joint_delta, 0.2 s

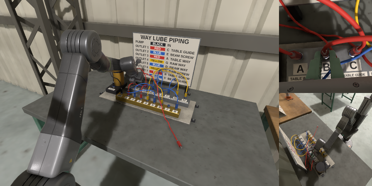R joints -18 53 60 -14 35 23, 803 145 868, 55 3 -84, 7 -100 0, 13. Torso joints 350. Base. Camera 27 -307 1356, 74 42 -53, 49 -87 0

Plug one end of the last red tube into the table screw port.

R499501501496499503511 B500500500
